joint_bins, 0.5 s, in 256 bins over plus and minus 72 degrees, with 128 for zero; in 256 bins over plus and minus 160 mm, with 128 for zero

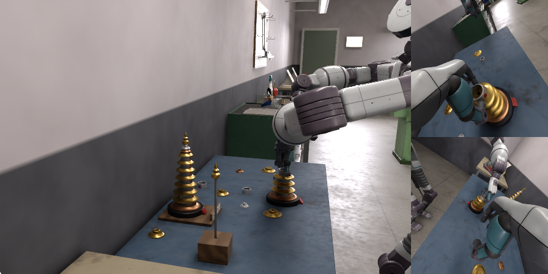R joints 119 87 -105 118 121 -61 -64, 505 -369 242, 0 3 -100, 11 99 3, 35, tips 23 20 139, 24 96 140, 9 55 93. L joints 105 42 -106 121 62 -38 18, 548 -30 122, 1 -3 -100, -33 94 -3, 32, tips 23 -22 137, 24 -95 138, 9 -54 93. Torso joints 481. Base. Camera 452 1531 603, 26 -94 -21, -96 -27 1

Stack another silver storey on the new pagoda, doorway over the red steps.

128 128 128 128 128 128 128 74 128 128 128 128 128 128 128 128 128 128 128 128 128 128 128 128 56 128 127 127 130 135 126 128 128 128 128 128 128 128
